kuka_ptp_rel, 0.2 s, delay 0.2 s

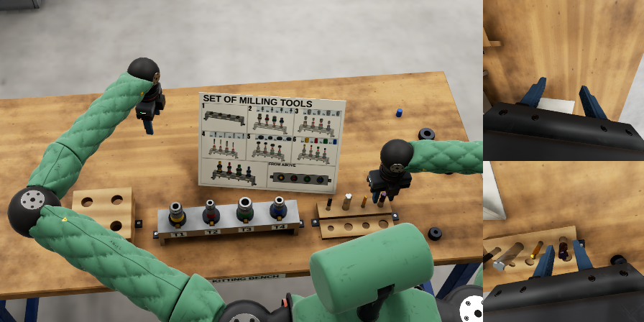R joints 99 55 -104 134 -92 82 73, 547 -188 870, 0 0 -100, 10 -99 0, 36. L joints 110 62 -111 95 -81 85 108, 803 477 952, 0 0 -100, 97 -23 0, 65. Torso joints 566. Base. Camera -387 272 2426, 57 -3 -82, -5 -100 0

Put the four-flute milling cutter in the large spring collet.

R: PTP_REL {A1 -0.01, A2 -0.03, A3 -0.01, A4 -0.08, A5 0.04, A6 0.03, A7 -0.06}
